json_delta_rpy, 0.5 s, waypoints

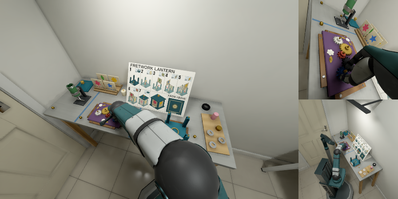R -6 653 38, -9 0 -100, 4 100 0, 10, tips 15 29 124, 15 65 125, 7 44 64. Base. Head 56 49. Camera -17 238 622, 36 55 -76, 83 -55 0

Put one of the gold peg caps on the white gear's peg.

{"arm": {"position": {"x": 48.0, "y": -44.6, "z": 57.8}, "grip": 0.15, "thumb": {"thumb_x": 0.0, "thumb_y": -4.0, "thumb_z": 0.0}, "index": {"index_x": 0.0, "index_y": 3.0, "index_z": 0.0}, "middle": {"middle_x": -0.1, "middle_y": -0.5, "middle_z": 10.3}}, "head": {"pan": -0.2, "tilt": 0.0}}
